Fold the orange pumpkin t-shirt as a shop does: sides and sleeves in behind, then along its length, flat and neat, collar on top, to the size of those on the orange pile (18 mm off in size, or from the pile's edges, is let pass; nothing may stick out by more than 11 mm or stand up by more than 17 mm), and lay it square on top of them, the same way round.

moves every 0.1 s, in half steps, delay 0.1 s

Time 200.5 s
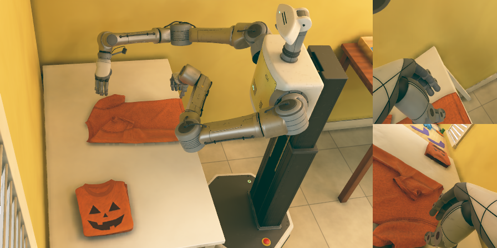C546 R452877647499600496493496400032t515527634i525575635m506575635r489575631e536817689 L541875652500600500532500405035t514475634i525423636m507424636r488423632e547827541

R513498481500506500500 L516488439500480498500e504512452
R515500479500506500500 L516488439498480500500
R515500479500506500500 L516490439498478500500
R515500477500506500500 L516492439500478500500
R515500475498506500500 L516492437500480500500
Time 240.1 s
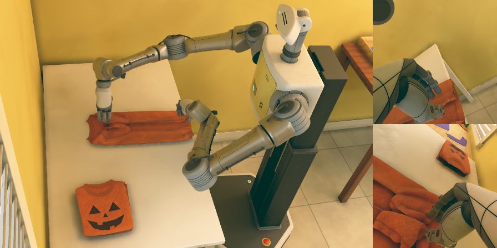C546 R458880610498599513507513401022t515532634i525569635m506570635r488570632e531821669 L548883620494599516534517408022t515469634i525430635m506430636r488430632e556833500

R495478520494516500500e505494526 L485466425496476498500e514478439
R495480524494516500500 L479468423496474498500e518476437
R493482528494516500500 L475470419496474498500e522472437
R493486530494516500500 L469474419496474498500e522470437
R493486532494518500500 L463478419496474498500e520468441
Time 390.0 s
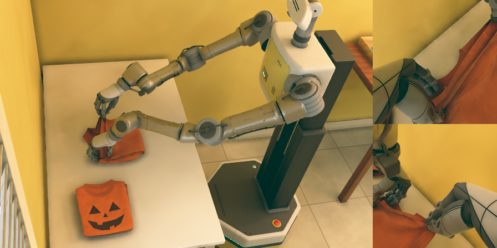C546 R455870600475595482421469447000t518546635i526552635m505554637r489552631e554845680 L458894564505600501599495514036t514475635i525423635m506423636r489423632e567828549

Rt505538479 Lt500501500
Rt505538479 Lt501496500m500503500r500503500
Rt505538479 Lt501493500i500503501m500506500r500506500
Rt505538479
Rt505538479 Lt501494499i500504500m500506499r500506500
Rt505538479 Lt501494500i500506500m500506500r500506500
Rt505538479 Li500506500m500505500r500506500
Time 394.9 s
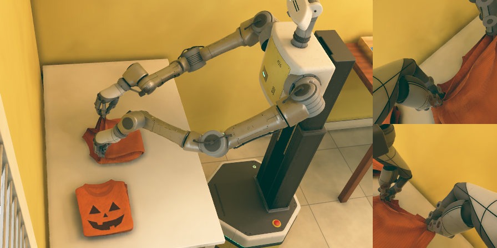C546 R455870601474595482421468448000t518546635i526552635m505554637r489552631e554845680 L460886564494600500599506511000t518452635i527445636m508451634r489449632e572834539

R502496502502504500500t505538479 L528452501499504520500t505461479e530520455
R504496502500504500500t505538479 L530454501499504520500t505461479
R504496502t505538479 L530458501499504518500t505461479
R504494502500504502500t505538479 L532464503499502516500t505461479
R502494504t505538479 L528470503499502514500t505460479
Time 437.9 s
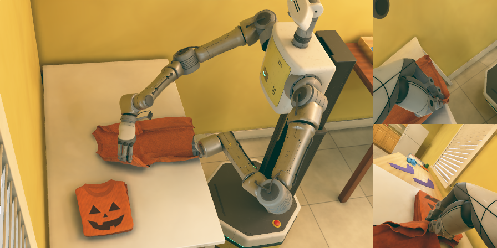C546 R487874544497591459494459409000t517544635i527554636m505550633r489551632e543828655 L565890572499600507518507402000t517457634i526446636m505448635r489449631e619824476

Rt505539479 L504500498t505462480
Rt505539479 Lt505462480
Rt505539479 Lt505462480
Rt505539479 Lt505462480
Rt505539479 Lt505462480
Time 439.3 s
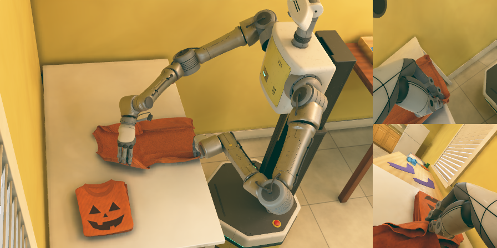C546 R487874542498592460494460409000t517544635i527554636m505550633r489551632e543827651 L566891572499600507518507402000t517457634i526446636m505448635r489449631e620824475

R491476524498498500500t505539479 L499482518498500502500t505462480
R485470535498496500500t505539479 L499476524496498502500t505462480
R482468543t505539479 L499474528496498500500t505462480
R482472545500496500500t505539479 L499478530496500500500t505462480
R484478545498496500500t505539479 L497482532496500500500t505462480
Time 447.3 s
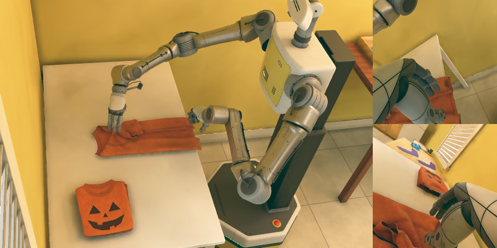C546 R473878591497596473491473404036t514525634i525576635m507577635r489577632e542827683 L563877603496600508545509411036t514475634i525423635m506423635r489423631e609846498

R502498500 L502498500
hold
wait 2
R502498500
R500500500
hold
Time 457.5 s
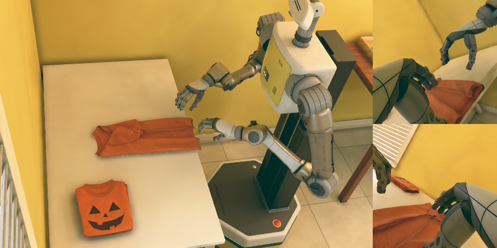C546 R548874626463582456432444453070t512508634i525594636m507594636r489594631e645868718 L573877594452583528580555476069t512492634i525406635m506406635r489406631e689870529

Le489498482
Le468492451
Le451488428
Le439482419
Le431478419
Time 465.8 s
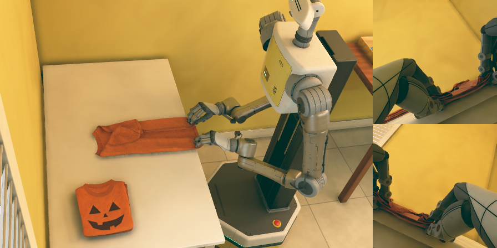C546 R556895624426551456448415489000t516539635i525555636m505554637r489552631e683865676 L563895594415551509552585511000t517461635i526445636m508445636r489448632e678874532

R500498502t506542479 Lt505460480
Rt506542479 Lt505460480m501513493
Rt506542479 Lt505460480
Rt506541479 Lt505460480
Rt506541479 Lt505460480
Rt506541479 Lt505460480
Rt506541479 Lt505460480
Rt506541479 Lt505460480
R498494500500500498500t506541479 L498494500502500498500t505460480
R492482498502500492500t506541479 L494480498502500494500t505460480e517500517
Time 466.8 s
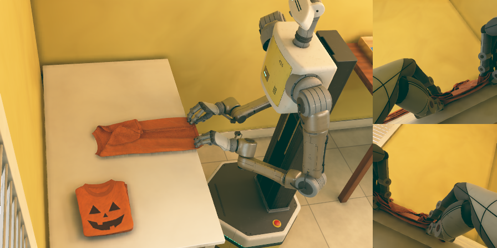C546 R556895625426551456448415489000t517539635i526555636m505554637r489552631e683865676 L563895594415551509552585511000t517460635i526445636m504446636r489448631e678874532

R484466495503500486500t506541479 L484466497505500486500t505460480e529502535
R474450493505500478500t506541479 L474450495505498476500t505460480e537504564
R464440491507500472500t506541479 L466438493507498472500t505460480e536506594
R460438490507500470500t506541479 L462434490507500472500t505460480e511508584
R458440492507500470500t506541479e440530506 L458436488507500472500t505460480e459514528
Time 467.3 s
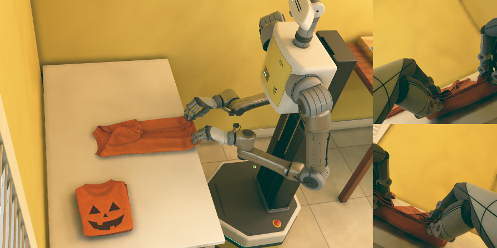C546 R551886623435563458436425486000t517539635i526555636m505554637r489552631e681867674 L558886593424564511565575515000t517460635i526445636m504447635r489449631e685875545

R456442490505500470500t506541479e413540523 L454440490507500472500t505460480e415520485
R452444490505500470500t506541479e388544536 L452448492505500470500t505460480e395520478
R450448490507500470500t506541479e362542541 L450448492505500470500t505460480e377514471
R450448490507500472500t506541479e342534542 L450448492505500470500t505460480e363504466
R450450490507500472500t506541479e328522541 L450448490505500470500t505460480e355494464
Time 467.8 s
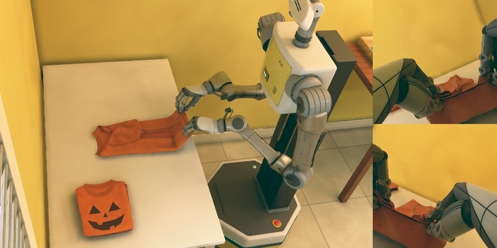C546 R540872620455580461418445482000t517539635i526555636m505554637r489552631e656877680 L546872590442580516581555519000t517461635i526445636m504447635r489449631e665879544

R448450490507500472500t506541479e320506537 L450448490503500472500t505460480e357484468
R448450490507500474500t506541479e325490529 L450448488503500474500t505460480e369478483
R448452490507500476500t506541479e344482504 L450450488505500476500t505460480e373468479
R448454490507500478500t506541479e365478477 L448452490505500478500t505460480e379462479
R450454488505500478500t506541479e381474463 L448454488503498478500t505460480e392460494
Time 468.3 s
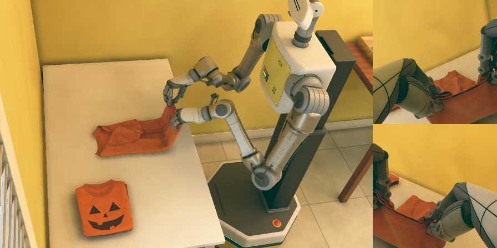C546 R526860618475591466408467480000t517539635i526555636m505554637r489552631e612877687 L533860588463591521592533521000t517461635i526445636m504447635r489449631e629874536

R454458488505500480500t506541479 L452458488503498480500t505460480e408462500
R460464490505500484500t506541479 L460464490503500482500t505460480e422460489
R468472493502500488500t506541479 L470472491503500486500t505460480e439464482
R480482495502500492500t506541479 L480480493502500492500t505460480e459472482
R492490498t506541479 L492490498t505459480
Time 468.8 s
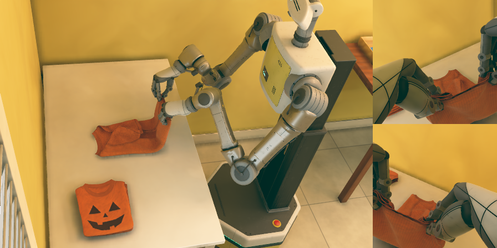C546 R515851615491595469404484479000t517539635i526555636m505554636r489552631e587870679 L522851585479595523596516522000t517461635i526446636m504448635r489449631e606864534

Rt506541479 Lt505459479
Rt506541479 Lt505459479
Rt506541479 Lt505460479
Rt506541479 Lt505460479
Rt506541479 Lt505460480
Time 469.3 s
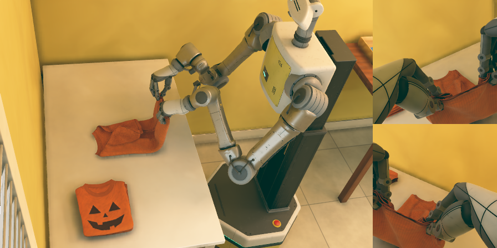C546 R514850615492595470403485479000t517539635i526555636m505554636r489552631e585869678 L521850585480595524597514522000t517461635i526446636m504448635r489449631e604863532

Rt506541479 Lt505460480
Rt506541479 L504498500t505460480
Rt506541479 Lt505460479
Rt506541479 Lt505460479
Rt506541479 Lt505460480
Rt506541479 Lt505460480
Rt506541479 Lt505460480
Rt506541479 Lt505460480
Rt506541479 Lt505460480
Rt506541479 Lt505460480
Rt506541479 Lt505460480
Rt506541479 Lt505460480
Rt506541479 Lt505460480
Rt506541479 Lt505460480
Rt506541479 Lt505460480
Rt506541479 Lt505460480
Rt506541479 Lt505460480
Rt506541479 Lt505460480
Rt506541479 Lt505460480
Rt506541479 Lt505460480
Rt506541479 Lt505460480
Rt506541479 Lt505460480
Rt506541479 Lt505460480
Rt506541479 Lt505460480
Rt506541479 Lt505460480
Rt506541479 Lt505460480
Rt506541479 Lt505460480
Rt506541479 Lt505460480
Rt506541479 Lt505460480
Rt506541479 Lt505460480
Rt506541479 Lt505460480
Rt506541479 Lt505460480 B507500500
Rt506541479 Lt505460480 B519500500
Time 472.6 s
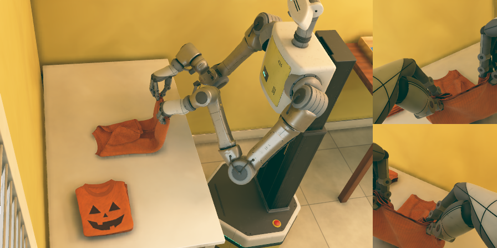C546 R514850615492595470403485479000t517539635i526555636m505554636r489552631e585869678 L521850585480595524597514522000t517461635i526445636m504448635r489449631e604863532

R498500498500500498500t506541479 L498500498t505460480 B532500500
R492504498t506541479 Lt505460480 B541500500
Rt506541479 L496502498500500498500t505460480 B545500500
Rt506541479 L502498500t505460480 B543500500
Rt506541479 Lt505460480 B535500500
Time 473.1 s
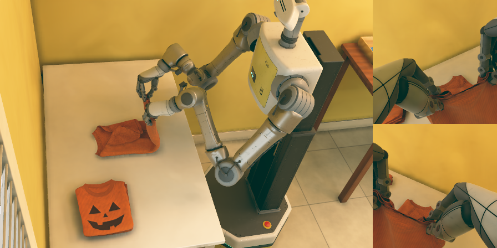C546 R497850611493595470403486479000t517539635i526555636m505554636r489552631e568869674 L504850581481595524597514522000t517461635i526445636m504448635r489449631e588863529

Rt506541479 Lt505460480 B522500500
Rt506541479 Lt505460480
Rt506541479 Lt505460480
Rt506541479 Lt505460480
Rt506541479 Lt505460480
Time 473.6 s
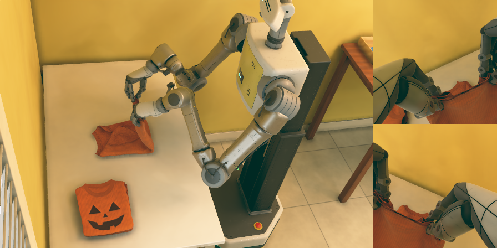C546 R488850609493595470403486478000t517539635i526555636m505554636r489552631e559869672 L495849579481595524597514522000t517461635i526445636m504448635r489449631e578863527

Rt506541479 Lt505460480
Rt506541479 Lt505460480
Rt506541479 Lt505460480
Rt506541479 Lt505460480
Rt506541479 Lt505460480
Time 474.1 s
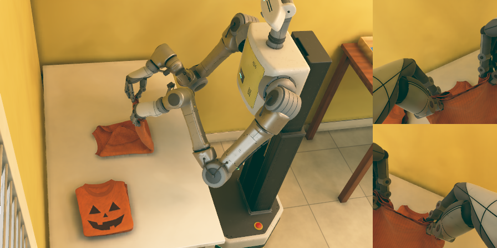C546 R488850609493595470403486478000t517539635i526555636m505554636r489552631e559869672 L495850579481595524597514522000t517461635i526445636m504448635r489449631e578863527

Rt506541479 Lt505460480
Rt506541479 Lt505460480
R494502498500500496500t506541479 L494502498500500496500t505460480
R484506495502500492500t506541479e474486507 L482506495502500492500t505460480
R470514493503500486500t506541479e455474516 L468514493505500486500t505460480
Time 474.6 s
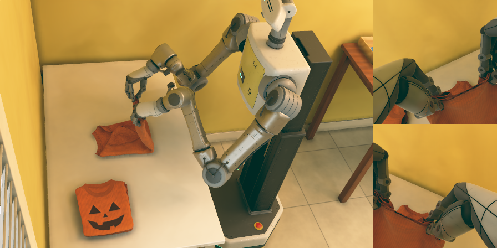C546 R487850609494595470403487478000t517539635i526555636m505554636r489552631e558869672 L494850579482595524597513522000t517461635i526445636m504448635r489449631e578862527

R458522492505500480500t506541479e448470508 L458522492505500480500t505460480
R452526492505500476500t506541479e450470492 L452526490505500476500t505460479
R452528490505500476500t506541479 L452528490505500476500t505460479e460468496
R456530488505502478500t506541479 L454530488505500478500t505460480e461460480
R458530490505502480500t506541479 L456532488505500480500t505460480e463464482
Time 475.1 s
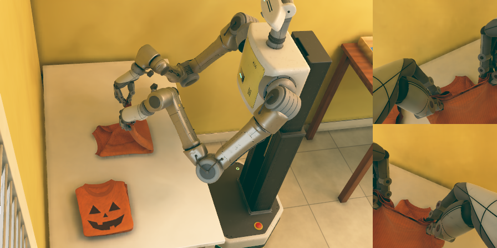C546 R477856607512596474403506478000t517539635i526554636m505554636r489552631e546862672 L484856577500596528597494522000t517461635i526446636m504448635r489449631e569857528

R458532490505500480500t506541479 L458534488505500480500t505460479e468472497
R458536490505500482500t506541479 L460536488505500482500t505460479
R460538492505500482500t506541479 L460538490505500482500t505460479
R462540492505500484500t505541479 L462540490505500482500t505460479
R462540492503502484500t505540479 L462540490503500484500t505460479
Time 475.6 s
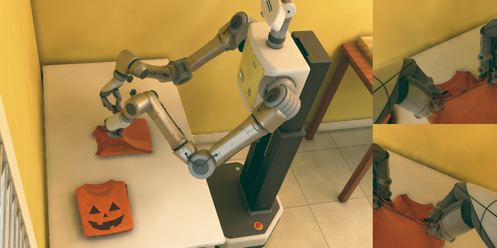C546 R466866605530593478406525479000t517540635i526554636m505553636r489552631e538855667 L473866574518593532595475520000t517461635i526446636m504448635r489449631e561849527

R464542493503502484500t505540479 L464542493503500484500t505460479e466466509
R468540493505500484500t505540479 L468540493503498484500t505460479e466460499
R472536493505500486500t505540480 L472536491503498486500t505460479e468462501
R478530493502500490500t505540480 L478528493502498490500t505460479
R486522495502500494500t505540480 L486520495502500494500t505460479
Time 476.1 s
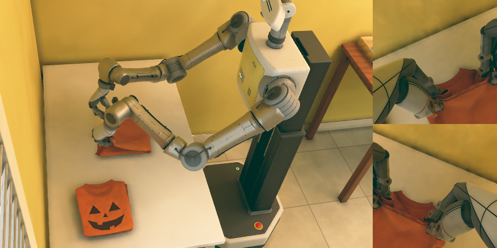C546 R457877603544588482411541480000t517540635i526554636m505553636r489552631e530848661 L464877572532588535589459520000t517461635i526446636m504448635r489449631e553841529

R494510500t505540480 L494510498502500496500t505460479
R500502500500502500500t505540480 Lt505460479
Rt505540480 L502498500t505460479
R502498500t505540480 Lt505460479
Rt505540480 Lt505460479
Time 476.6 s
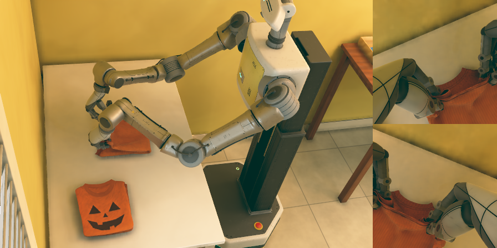C546 R455881602547586482412544481000t517540635i526554636m505553636r489552631e529846659 L462880572535586536588456519000t517461635i526446636m504448635r489449631e551839530

R500500500t505540480 L500500500t505460479
R496502498500500498500t505540480 L496504498t505460479
R492506498t505540480 L492508498498500498500t505460479
R490512498500500496500t505540480 L490514498500500496500t505460479
R490516498t505540480 L488516498500500496500t505460479
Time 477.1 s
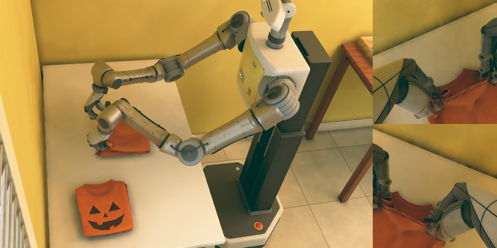C546 R453882602548586482413545481000t517540635i526554636m505553636r489552631e528845658 L460882572536586536587455519000t517461635i526446636m504448635r489449631e550838531

R490516498502500498500t505540480e484480493 L490516498t505460479
R492516498t505540480e482480499 L492516498t505460479
R494516500500500500500t505540480e486484501 L494516498t505460479
R496514500t505540480e490488498 L496514498500500500500t505460479
R498510500t505540480e492490496 L498510498t505460479
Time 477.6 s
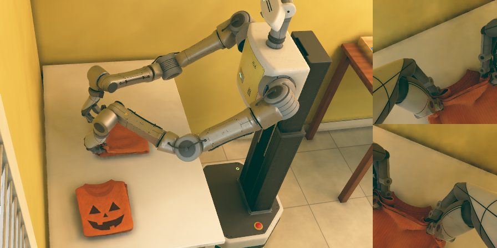C546 R451887601550585483414547481000t517540635i526554636m505553636r489552631e525842658 L457887571538585536587454519000t517461635i526446636m504448635r489449631e547836534

R500504500t505540480e494492494 L500506498t505460479
Rt505540480e494494494 L502500500t505460479
Rt505540480 Lt505460479
Rt505540480 Lt505460479
Rt505540480 Lt505460479
Rt505540480 Lt505460479
Rt505540480 Lt505460479
R504498498t505540480 L504496500t505460479
Rt505540480 Lt505460479
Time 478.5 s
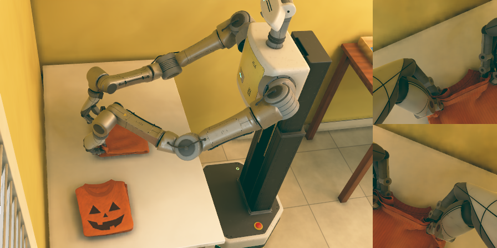C546 R450888601550585483414547481000t517540635i526554636m505553636r489552631e525841658 L457888571538585536586454519000t517461635i526446636m504448635r489449631e547835535

R504496500t505540480 Lt505460479
R504496500t505540480 Lt505460479
Rt505540480 Lt505460479
Rt505540480 Lt505460480
Rt504531486i495485493m501493495r500505501 Lt504469486i495515493m502505496r500495501
R502496500t500507496i499505500m502512500r499516502 Lt500493495i499495499m502490500r500483502
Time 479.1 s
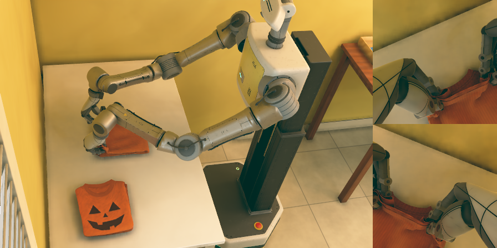C546 R450888601550585483414547481000t517540635i525554636m505553636r489552631e525841658 L457888571538585536586454519000t517461635i525446636m504448635r489449631e547835535

R500496500500500502500t497485499i501521500m502521500r500526501 L502496500500500502500t497515500i501478500m501476501r500475501
R500496500500500504500t497478500i505524499m501525501r500520500 L500494500500500504500t496522500i504476499m501478500
R500496500500500506500t496476500i503521498m500518499r500510499 L500494500498500506500t496524501i502479499m501483500r500491498
R500494500498500506500t498489500i501510499m500509499r500507499 L500494500498500506500t498510500i501491500m501490500r500492499
R500494500498500506500t500498500i500502500 L502496498500500506500t500502500
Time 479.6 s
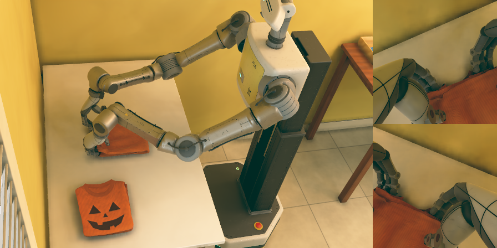C546 R450888601547586482412544481044t514520634i525581635m507580635r489577632e525842659 L456888571535587535588456519044t513481634i525419635m506422635r489424632e547836534

R500496500 L502496498500500504500i500501500
R500496498500500504500 L500496498500500504500
R500496498500500506500 L500494500500500504500t500499500
R500496500500500506500 L500496500500500506500
R500494500498500504500 L500494500498500506500
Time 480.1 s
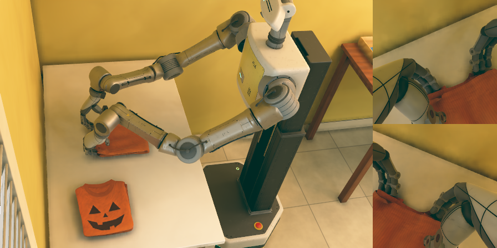C546 R449887601543588482410540480045t514520634i525581635m507581635r489582631e526843660 L455887571532588535590460520046t514480634i525419635m507418635r489418631e549837533

R500494500498500504500 L500494500498500504500
R500496500500500506500 L500494500500500504500
R500496500500500506500 L500496500500500504500
R500496498 L500496500500498504500
R500496498498500502500 L502496500500500504500
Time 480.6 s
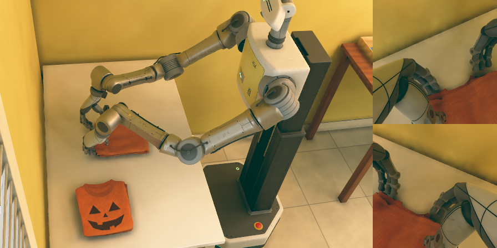C546 R448886601539590481409536480045t514520634i525581635m507581635r489582631e527844661 L455886570528590534591464520045t514480634i525419635m507418635r489418631e550838533

L502496500500500504500
R502498500500500502500
hold
hold
R508484502502494506500t500498500i500502500m500503500r500503500 L506486498498502504500t500503500i500497500m500498500r500497500
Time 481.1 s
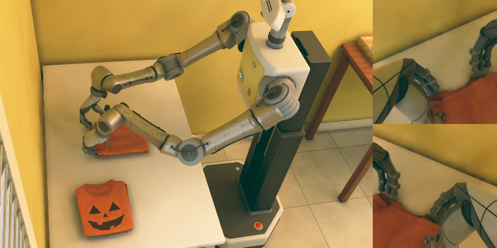C546 R448886600538590480408535480045t514520634i525581635m507581635r489582631e527845661 L454886570526590534592466521045t514480634i525419635m507418635r489418631e550839532

R512470502502486510500t499494500i500506500m500506500r500506500 L512470498496504508500t499506500i500494500m500494500r500494500
R518458503501480516500t499491500i500509500m500509500r500509500 L518454497493508514500t499509500i500491500m500491500r500491500
R520452501501474520500t498489500i500511500m500510500r500510500 L522448493491508518500t498511500i500489500m500490500r500489500
R522464503501468518500t498489500i500511500m500511500r500511500 L526458491493508516500t498510500i500490500m500491500r500490500
R522482501501466514500t498489500i500511500m500511500r500511500 L528470491495506514500i500494500r500494500
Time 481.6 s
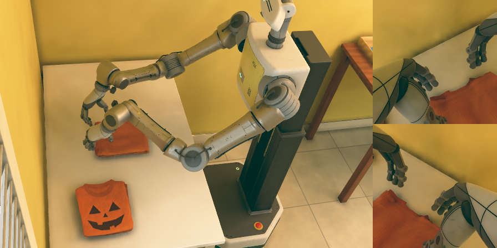C546 R451878601529595487409523465066t512510634i525592635m507592635r489593631e529846666 L458877569517594528596477517067t512490634i525408635m507408635r489407632e554842527

R518492499500464510500t498489499i500511500m500511500r500511500 L531478487498504510500
R518494497498464508500t498489499i500510500m500511500r500511500 L531480485498504508500
R520494497498464506500t498489499i500509500m500511500r500511500 L533482483498504508500
R522494497498462506500i500504500m500508500r500508500 L537482481498504510500
R520494495498462506500i500504500 L539484478500502508500e529512465
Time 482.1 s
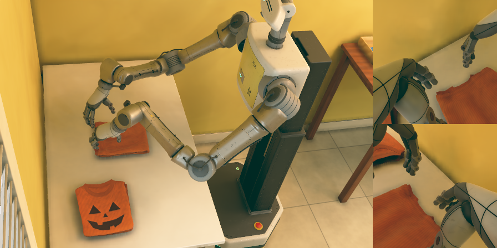C546 R455876601523597496424515437102t509492633i525610635m507610635r488611632e529847672 L465872565509597524598487514075t511495634i525404635m507404635r489403632e561846520

R520494493498464506500t500499500 L537484477500502508500
R520496493498464506500 L537486477498504508500
R520496491498462506500 L539488476498504508500
R520496491498464506500 L541488476498504508500
R520496491498464506500 L541490476498504510500
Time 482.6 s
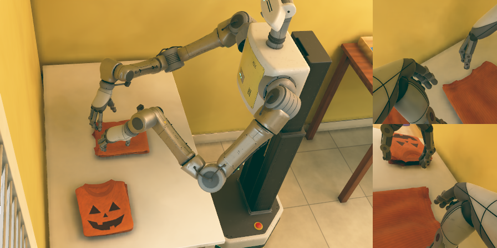C546 R460876599518598501450510414104t509490633i525612635m507613635r488613632e528845675 L474868559501597523599496512075t511495634i525404635m507404635r489403632e570850511

R520496491498464506500 L541492478498502510500
R518496493498462508500 L541494478498502508500
R518498493498462508500 L539494480498504508500
R518498493498464506500 L539496482498504508500
R518498493498464504500 L539498482498502508500
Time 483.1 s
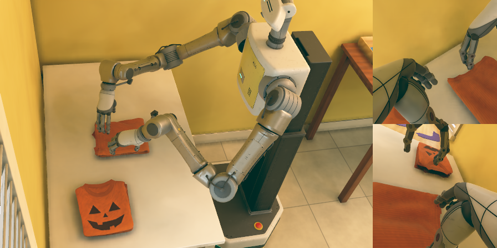C546 R464875597510599504481506402104t509490633i525612635m507613635r488613632e526842676 L484867553493598521599505509075t511495634i525404635m507404635r489403632e582854504

R518498493498464504500 L539498482498502510500
R520498493496462504500 L537498483500502510500
R520498493496462502500 L537498485500502510500
R520500493498464502500 L537500487498502510500
R520500493498464502500 L537500487498502510500
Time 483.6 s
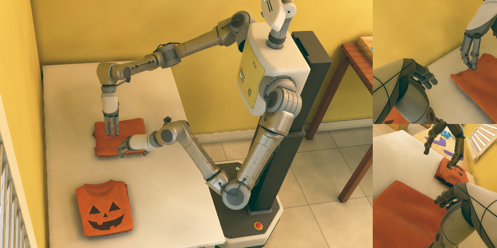C546 R469876595505600504515503401104t509490633i525612635m507613635r488613632e523839675 L494866548485597519599514507075t511495634i525404635m507404635r489403632e594858499

R520502493496462500500 L537500487498502510500
R520504493496462500500 L537500487498500508500
R520506493496462502500 L537500487498500510500
R518508493498464502500 L536498489498502510500
R516510495498464502500 L538498490500502510500
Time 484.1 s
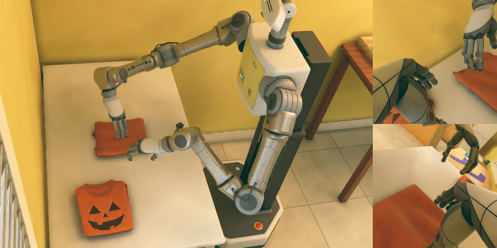C546 R474877592502600502548501412104t509490633i525612635m507613635r488613632e521836671 L502867545476596517597523506075t511495634i525404635m507404635r489403632e607860496

R514510495498462502500 L538500490500500510500
R514512497496462500500 L538500490498500510500
R510514498498464500500 L538500490498502510500
R506518500498466502500 L536500491498502510500
R506524500498470502500 L532500491498500508500
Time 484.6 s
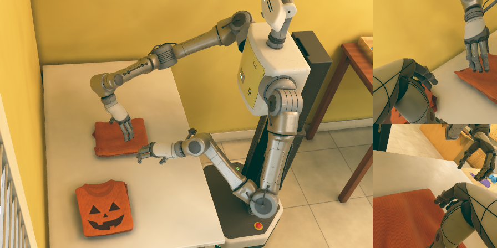C546 R476881591501600501574500433104t509490633i525612635m507613635r488613632e518833664 L512867541467593516595532504075t511495634i525404635m507404635r489403632e622862495

R504532502498476502500 L528502495500500508500e538498496
R502538502500482500500 L520502497500500506500e530498497
R502526502 L512502500
hold
hold
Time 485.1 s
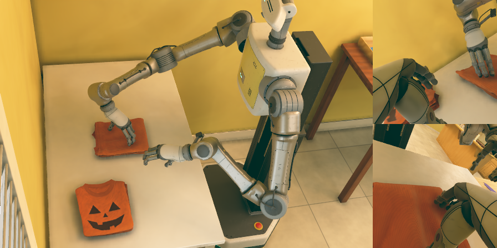C546 R477889591501600500584499446104t509490633i525612635m507613635r488613632e518831658 L517867540463592515593537504075t511495634i525404635m507404635r489403632e632862495

hold
hold
hold
R500498502 L500498504
hold
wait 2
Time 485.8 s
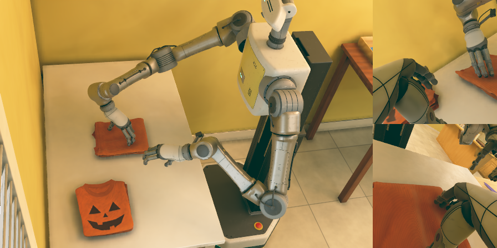C546 R476889591500600500584500446104t509490633i525612635m507613635r488613632e518831658 L517867540463592515593537504075t511495634i525404635m507404635r489403632e632862495

hold
R502500502
R502502502
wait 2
R502500502
hold
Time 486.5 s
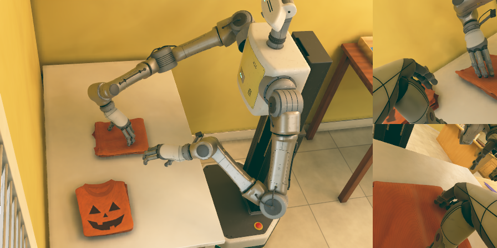C546 R476889591500600500584500446104t509490633i525612635m507613635r488613632e518831658 L517867540463592515593537504075t511495634i525404635m507404635r489403632e632862495

R502500502
R502500502
hold
R502500502
R502502502
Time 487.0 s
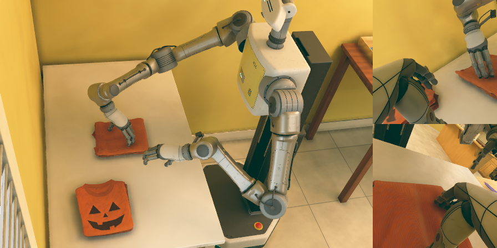C546 R476890591500600500584500446104t509490633i525612635m507613635r488613632e518832657 L517867540463592515593537504075t511495634i525404635m507404635r489403632e632862495

hold
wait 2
R504500502
hold
R502500502
R502500502
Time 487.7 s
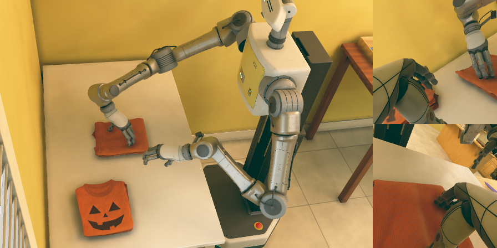C546 R477891591500600500584500446104t509490633i525612635m507613635r488613632e518832657 L517867540463592515593537504075t511495634i525404635m507404635r489403632e632862495

R502500502
R502500502
hold
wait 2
R502500502
R502502502
